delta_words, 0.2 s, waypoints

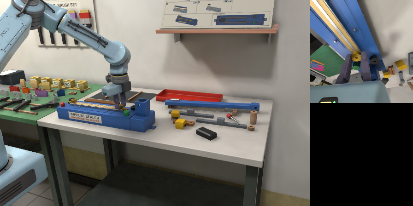R -147 374 1005, 0 100 0, 66 0 75, 21. Base. Camera 454, -2 35 94, 100 5 0

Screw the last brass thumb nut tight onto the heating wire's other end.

R right 2 near 4 cw 29 close 7 B500499500
